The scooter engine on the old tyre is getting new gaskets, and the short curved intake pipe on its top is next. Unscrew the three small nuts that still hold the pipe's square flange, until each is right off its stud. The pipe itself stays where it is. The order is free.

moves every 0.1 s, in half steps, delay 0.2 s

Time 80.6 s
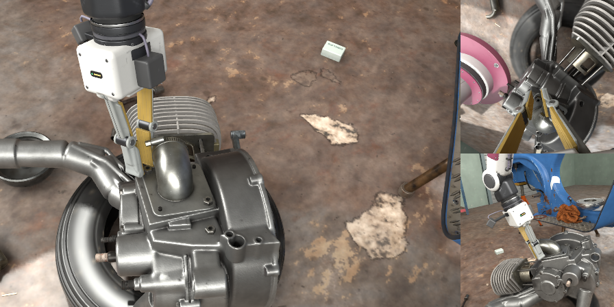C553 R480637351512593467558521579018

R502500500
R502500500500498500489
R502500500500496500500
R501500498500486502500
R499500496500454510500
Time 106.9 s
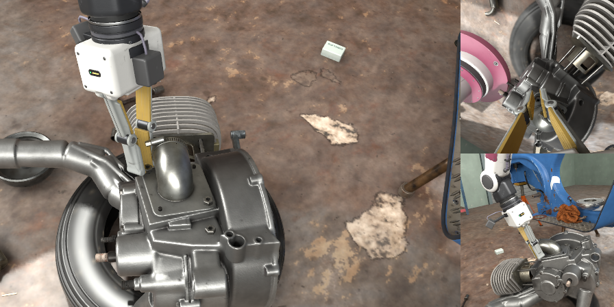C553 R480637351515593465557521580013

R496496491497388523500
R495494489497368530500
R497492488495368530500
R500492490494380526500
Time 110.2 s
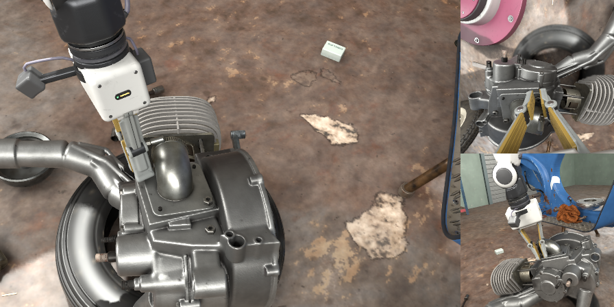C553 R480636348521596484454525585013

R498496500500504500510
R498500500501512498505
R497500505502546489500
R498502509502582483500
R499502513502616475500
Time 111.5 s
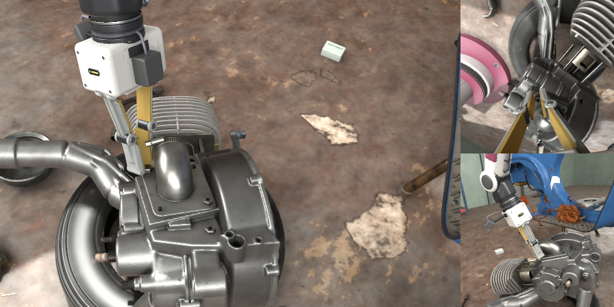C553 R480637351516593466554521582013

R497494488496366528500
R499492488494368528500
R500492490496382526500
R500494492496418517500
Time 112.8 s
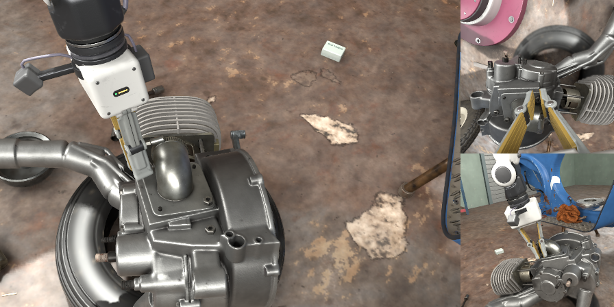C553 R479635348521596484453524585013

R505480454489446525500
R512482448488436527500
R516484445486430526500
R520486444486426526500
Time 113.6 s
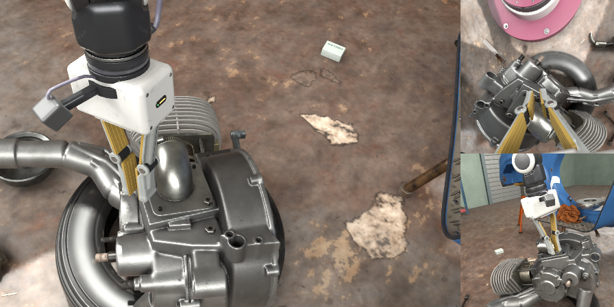C553 R482630333507598481407513535013

R535512455494420518500
R528526469497442513500
R516534480497462507500
R510534489499480502500
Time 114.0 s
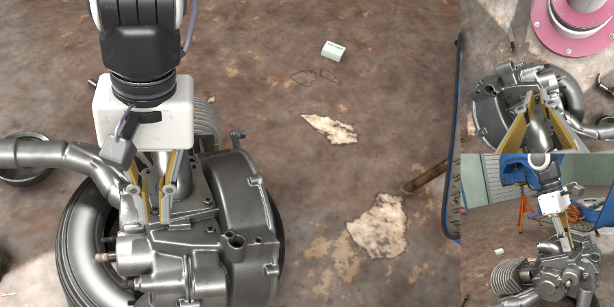C553 R488630325505598480401502485013

R505528495500490500500
R504518499500496500510
R501510498500498502505
hold
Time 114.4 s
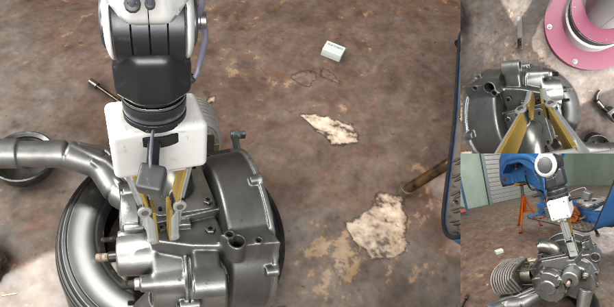C553 R490635323505598480404499473013

R500502500
hold
hold
hold
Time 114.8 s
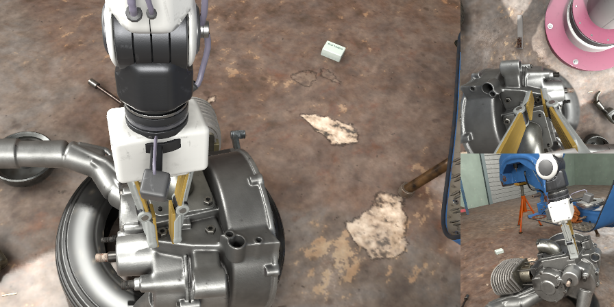C553 R490636323504598480404499472018

hold
R500494500
R500486502500502498500
R501474506499508496500
R506468509499520494500
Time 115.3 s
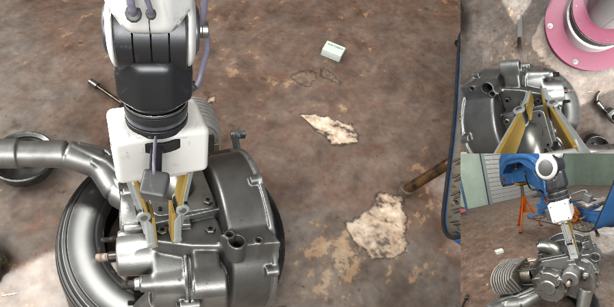C553 R490635323505598480404499473018

R512470509500542492500
R519476510504566489500
R526482512507586484500
R528486514510598481500
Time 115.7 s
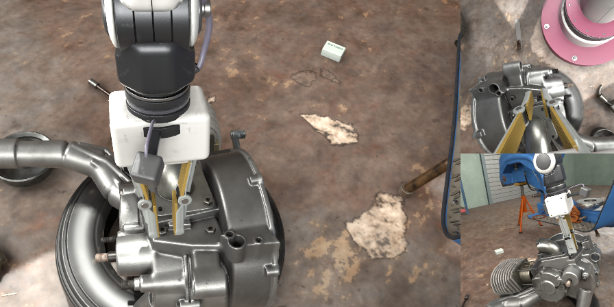C553 R492631324505598479400503491018

R530490515510602479500
R529492520511604477500
R530496524511606477500
R528500530511606475500
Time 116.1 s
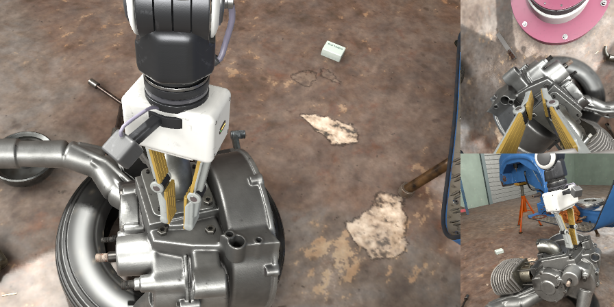C553 R496629327505598482412513545018

R525508537512604474500
R520514541512602474500
R515520538512598474500
R509520529511596477500
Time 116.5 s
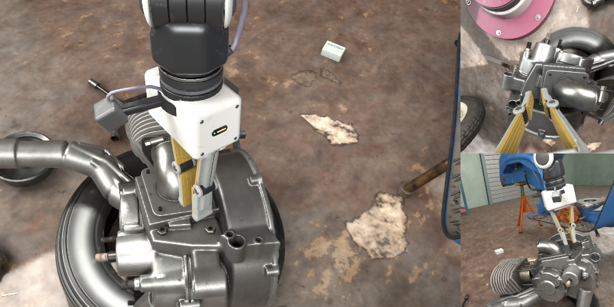C553 R500629332509598484454518587018

R504520518509590477500
R501516512510584479500
R499512504508570482500
R499508504507552486500
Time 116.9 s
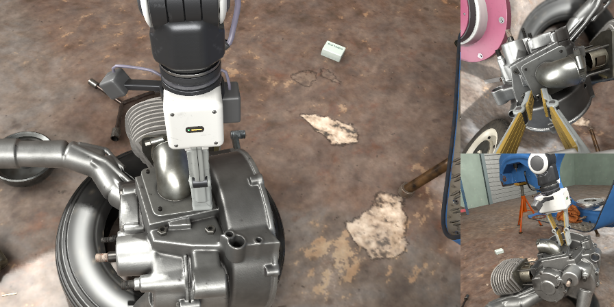C553 R502632336513598484506516599018

R499504502504530493500
R499502502501514498500
hold
hold
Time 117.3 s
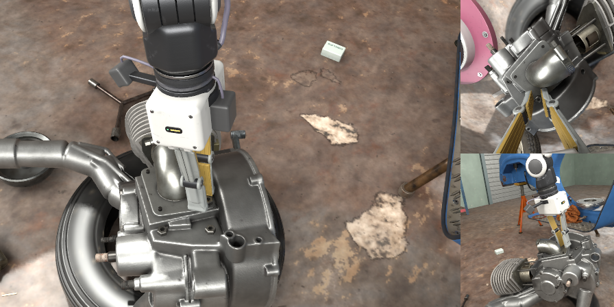C553 R501633336515597483529512595018

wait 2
R500500500500496500489
R500500498499490502500
R499500496497466507500
R501498496495442514500
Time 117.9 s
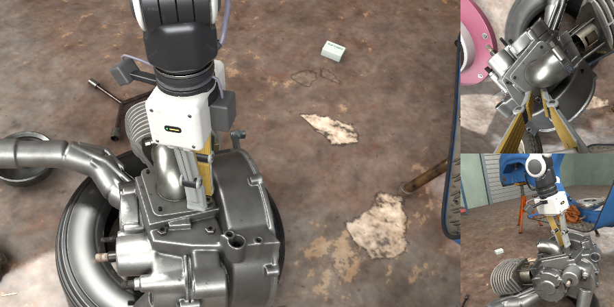C553 R501633336515597483529512595018

R501498494492422518500
R503498493490416521500
R503498493490412519500
R503498493490412519500
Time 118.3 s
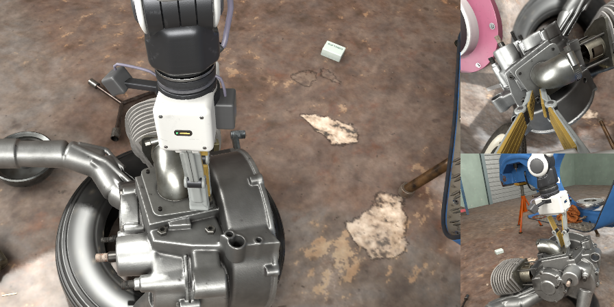C553 R501633336513598485497516599013

R504498493490408519500
R505498495490410517510
R503498497493434512505
R502500500495468505500
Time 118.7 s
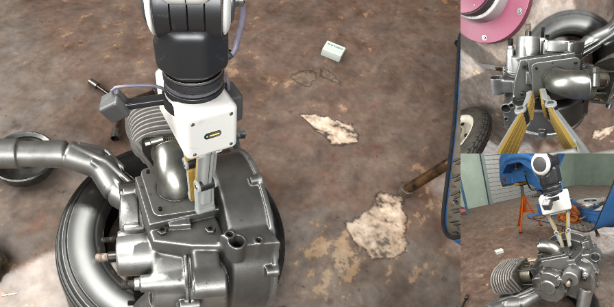C553 R502633334509599486449517584013

R500500502499516496500
R499502504504556489500
R499502506507580484500
R499502506510588481500
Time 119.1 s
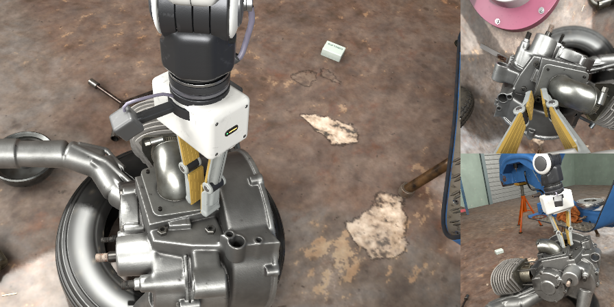C553 R502633334508599486436516575018

R499500506510586481500
R497500505510584481500
R497500505510582481500
R495502505510582481500
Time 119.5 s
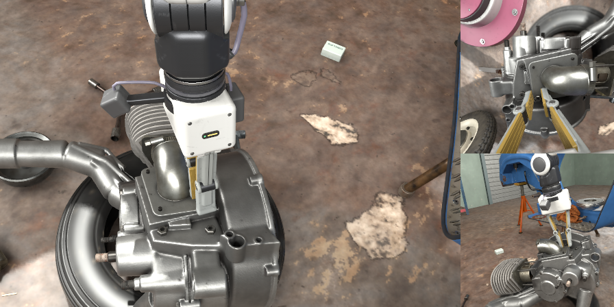C553 R502633335511598486480516597018

R497502505508570484489
hold
R500502502500506498500
R500500498496466507500
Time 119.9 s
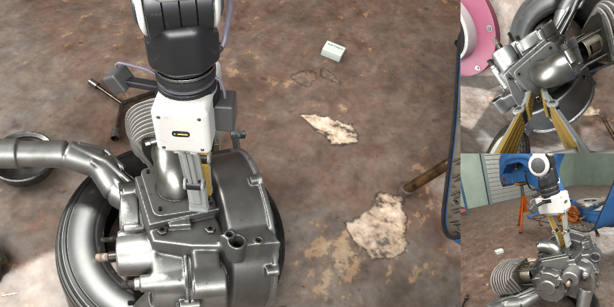C553 R501633336515598485523511597018

R499500494493440514500
R501498494492426518500
R501498494490420519500
R503498493490416519500
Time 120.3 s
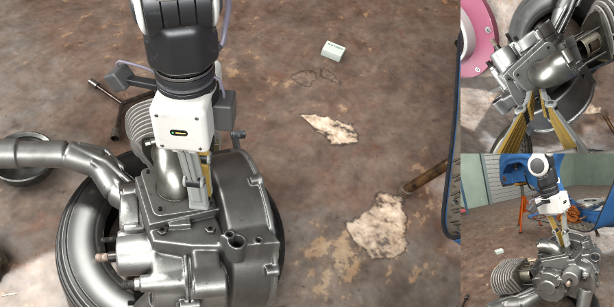C553 R501633336513598486507513599013

R503498493490414517500
R503498493488410517500
R503500493487410515510
R503500495490434511505
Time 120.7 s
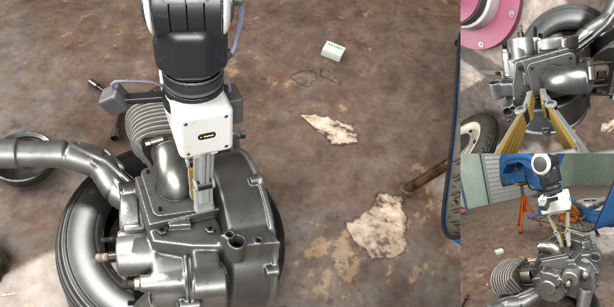C553 R502633335510599487461516590013

R501500498495468505500
R500502502501518496500
R499502504504556489500
R499502506507580484500
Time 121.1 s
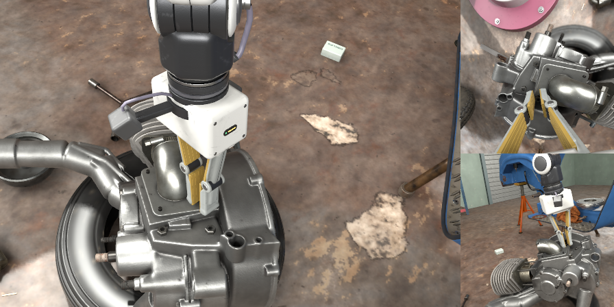C553 R502633334508599486432516571020

R499500506508588484500
R499500506510586483500
R497500507510584481500
R497502507510582481500
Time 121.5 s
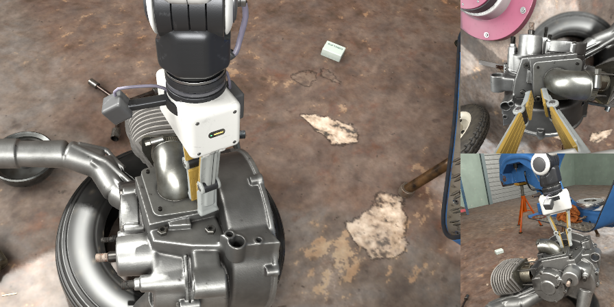C553 R502633335510598485468517593018

R495502505510582479500
R497502505508568484489
hold
R500500500501506498500
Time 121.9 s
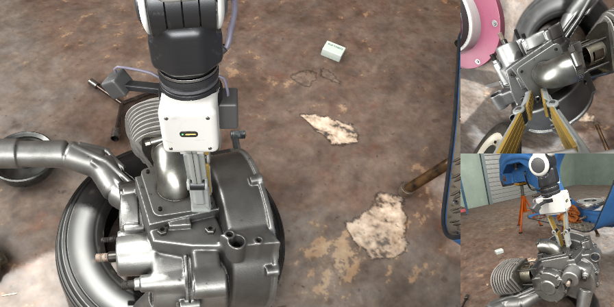C553 R502633336514598485515513598018

R500500498496468507500
R499500494493440514500
R501498494492426518500
R501498494490418519500
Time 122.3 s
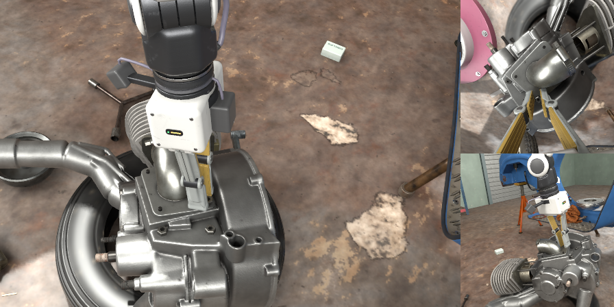C553 R501633336514598485518512598013

R503498493490416519500
R503498493488414517500
R503498493488412517500
R505498495487410515510
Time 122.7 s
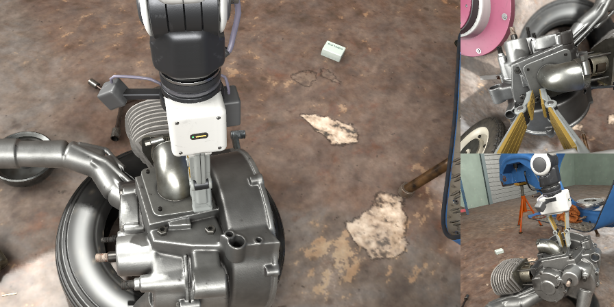C553 R502633335511598486478516596013

R503500495491434512505
R501500498495468505500
R500500502501514496500
R499500504505550488500
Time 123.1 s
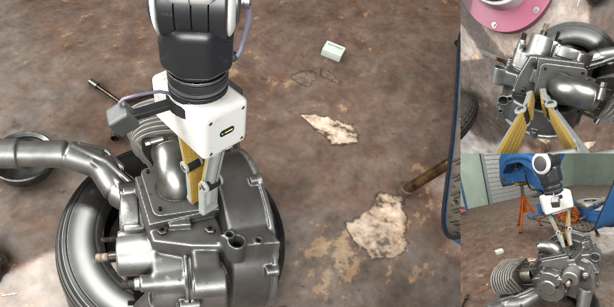C553 R502633334508599485433516572023

R499500506508572484500
R499502506508580482500
R497502507508580482500
R497502507508580480500
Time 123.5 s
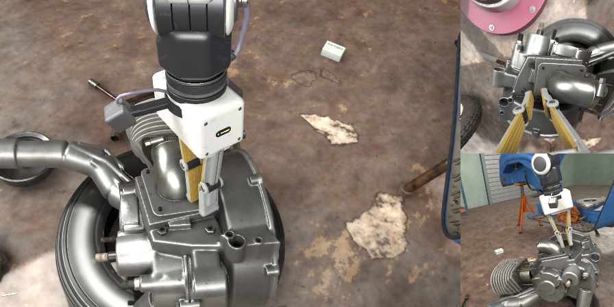C553 R502633335510598486454517587018

R497500507510580479500
R497502507509582477500
R497502505508580480500
R497502505505558485500
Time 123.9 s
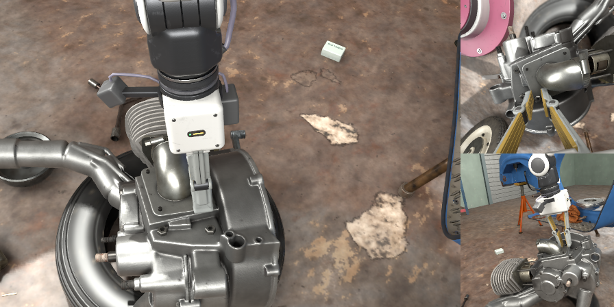C553 R502633336514598485498516599018

hold
hold
hold
hold
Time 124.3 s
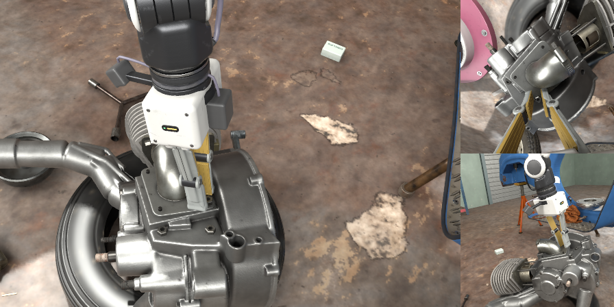C553 R501633336517597482529512595018

R500500498500496502489
R500500498499490502500
R501500496498468509500
R501500496495444515500
R501498494494426520500
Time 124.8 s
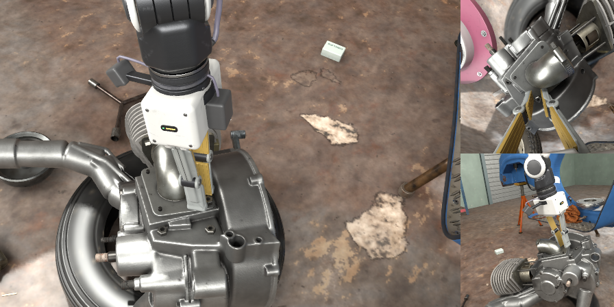C553 R501633336517597483527513596018

R501498494492420520500
R503498493490420519500
R503498493490422519500
R503498493490422519500
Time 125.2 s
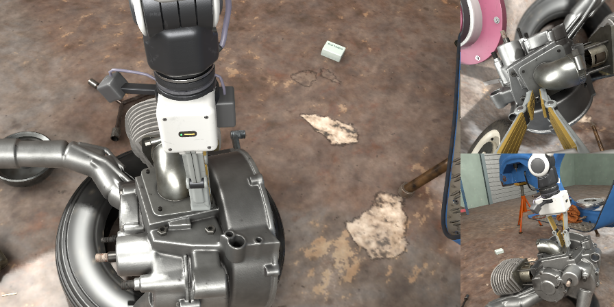C553 R501633335513598486487516598013

R503498495490418517500
R503500495489422515510
R503500497492446510505
R502500500497482503500
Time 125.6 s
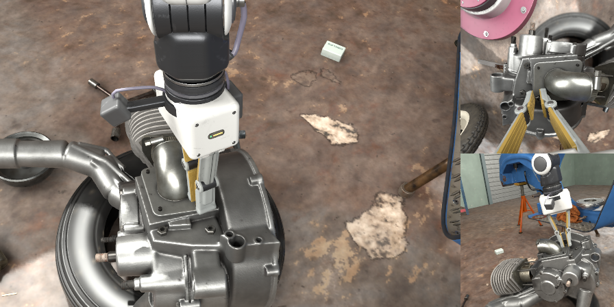C553 R502633334509599486445517582013

R500502502501524494500
R499502504505556486500
R499502506508574484500
R499500506510580481500
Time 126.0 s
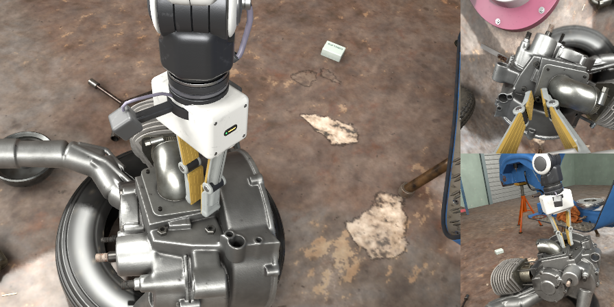C553 R502633334509599485434517573018

R497500507508580482500
R497500507508580482500
R497500507508580480500
R497502505509584477500
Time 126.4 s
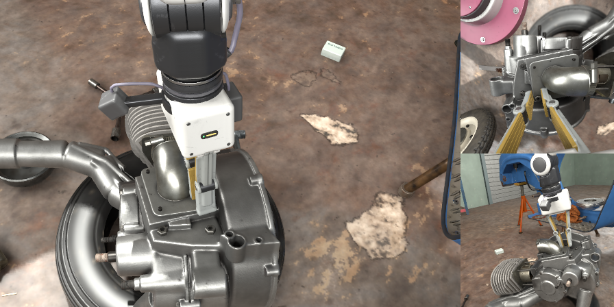C553 R502633335512598485472517594018

R497502505508574480489
hold
R498502500501510498500
R499500496498470509500
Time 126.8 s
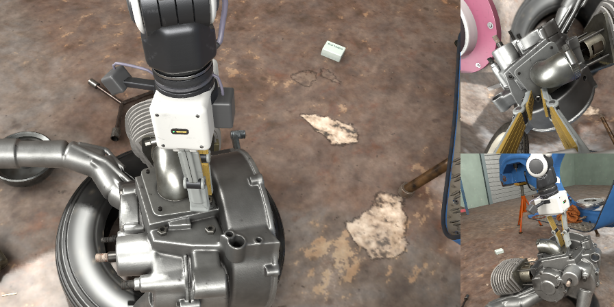C553 R501633336517597483522513597017

R499498494493440516500
R500498492492424520500
R501498494490420521500
R501498494490420521500
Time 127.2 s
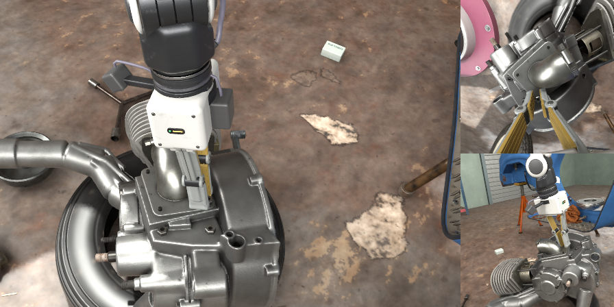C553 R501633336516597484513514598013

R503500493490422519500
R503500493490420517500
R503500493490418517500
R503500495491428514510
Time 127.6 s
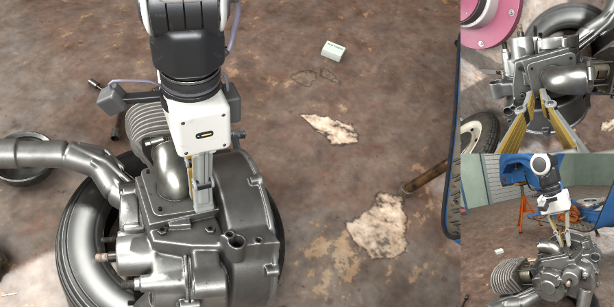C553 R502633335511598486462517591013

R501500498494456508505
R500502500498494500500
R499502502502534491500
R501502506505564486500
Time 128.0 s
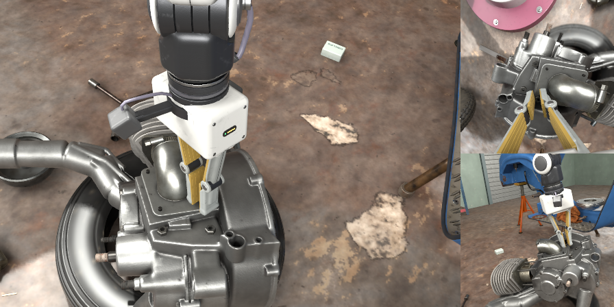C553 R502633334508599486432516571016

R499500506508578484500
R499500506510580481500
R497500505510578481500
R497500507510576481500
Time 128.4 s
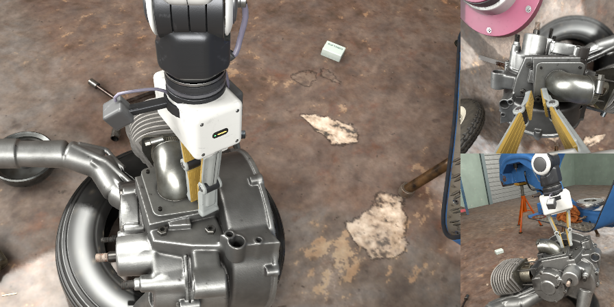C553 R502633335510598486454517587018

R497500507510576481500
R497502505510576479500
R497502505508570482489
hold
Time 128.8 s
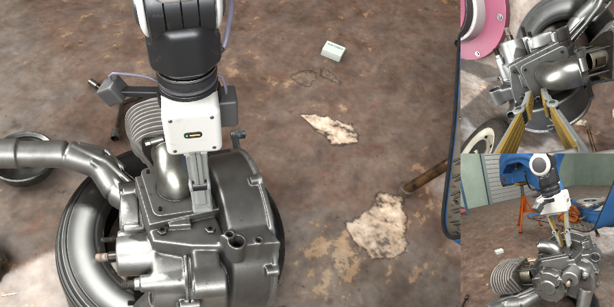C553 R502633336515598486502514599018

R499500502501514498500
R501500496497476507500
R501500494495448514500
R501500494492430518500
